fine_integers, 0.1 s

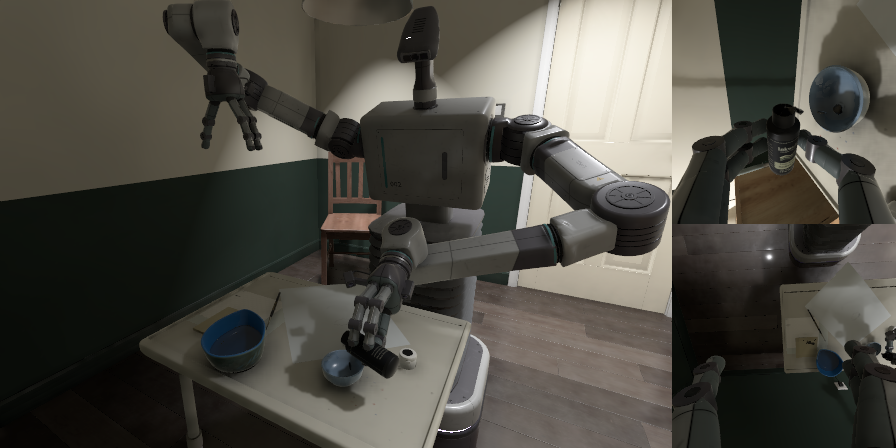R 582 -304 354, 0 0 -100, 0 100 0, 126, tips 0 -75 146, 12 74 147, -12 74 147. L 735 100 73, 91 7 -42, -42 1 -91, 27, tips 0 21 145, 12 -23 147, -12 -23 147. Camera 1128 276 380, -84 -48 -27, -49 87 -1
58181,-30436,35350,-6,-31393,-3,12610,0,-7488,14559,1151,7362,14675,-1152,7362,14675,73484,10042,7347,-15333,14762,-9057,2651,0,2074,14541,1151,-2292,14667,-1152,-2281,14666

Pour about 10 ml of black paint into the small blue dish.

58171,-30412,35374,-6,-31405,9,12610,0,-7487,14559,1152,7360,14675,-1151,7360,14675,73413,9922,7394,-15220,14773,-8966,1186,0,928,14101,1151,-1259,14381,-1151,-1235,14376
